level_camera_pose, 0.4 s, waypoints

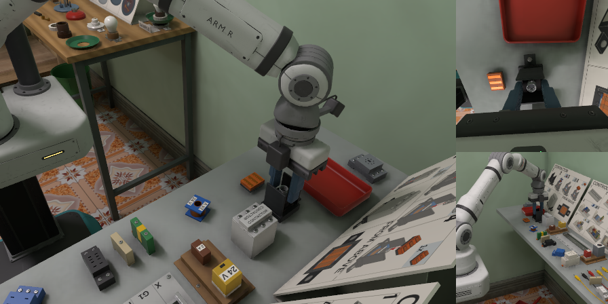R 121 447 448, 1 100 0, 66 0 -75, 33. Camera 502, 3 63 77, 100 -4 0
R530612362501600500566500425033

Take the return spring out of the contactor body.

R530612362501600500566500425012
